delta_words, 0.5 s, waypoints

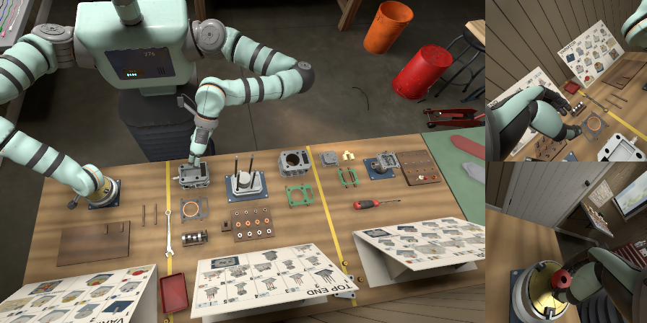R -492 859 322, -1 100 -1, -76 0 66, 29, tips 11 18 104, 18 60 105, 3 60 105. L -118 686 355, -26 96 1, 3 0 100, 30, tips 13 -18 105, 18 -61 105, 4 -60 105. Base. Camera 965, 4 89 44, 100 -5 0

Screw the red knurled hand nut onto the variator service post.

R left 2 down 1 away 1 cw 59 tipright 1 close 15t503513498i500492498m500497499 L left 1 open 1t500500500i500500500m500499500 B500500500
